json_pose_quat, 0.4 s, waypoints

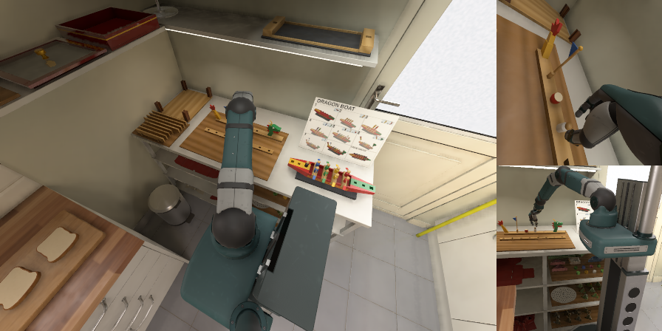R 355 -688 911, -14 -10 -99, 58 -81 -1, 18, tips 15 24 125, 16 69 126, 6 43 74. Base. Head -65 55. Camera -30 107 1671, 24 -52 -82, -91 -42 0
{"arm": {"position": [0.355, -0.688, 0.911], "rotation": [0.024, 0.948, 0.306, -0.083], "gripper": 0.018, "thumb": [0.015, 0.024, 0.125], "index": [0.016, 0.069, 0.126], "middle": [0.006, 0.043, 0.074]}, "base": [0.000, 0.000, 0.000], "head": [-1.134, 0.961]}

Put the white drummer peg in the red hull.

{"arm": {"position": [0.351, -0.694, 0.868], "rotation": [0.028, 0.949, 0.302, -0.082], "thumb": [0.015, 0.024, 0.124], "index": [0.016, 0.070, 0.126]}, "base": [0.000, 0.000, -0.001]}
